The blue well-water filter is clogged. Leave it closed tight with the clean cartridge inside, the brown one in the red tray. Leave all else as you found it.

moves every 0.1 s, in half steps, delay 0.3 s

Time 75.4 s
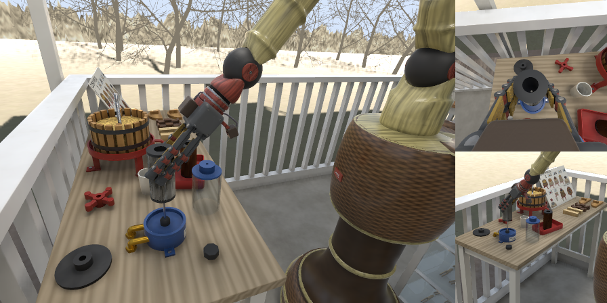C528 R462572368437575478468500595055e576444407

R503536503
R503526503
R503520503
R504518502
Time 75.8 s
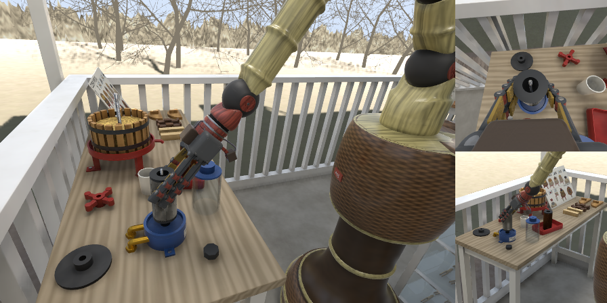C528 R462586368437574478468501595055e570453405

R504514502
R504506502
hold
hold
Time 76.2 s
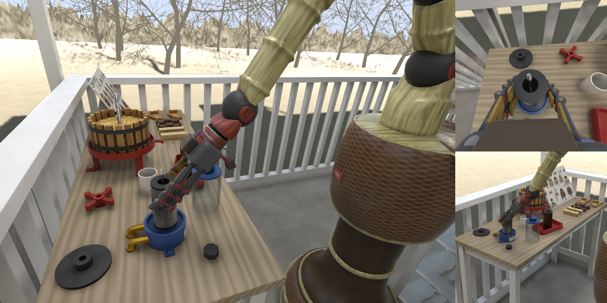C528 R462591368437574478468501595055e567456404

R502496501
hold
hold
hold
hold
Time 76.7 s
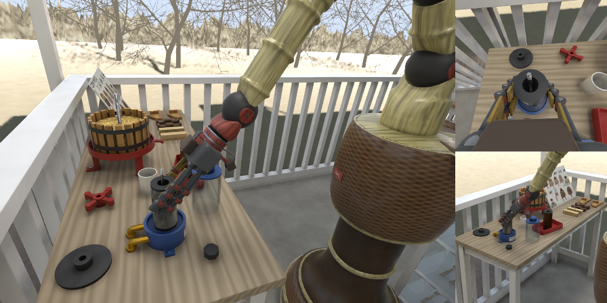C528 R462592368437574478468501595055e567457404

hold
hold
hold
R502496501500500500517
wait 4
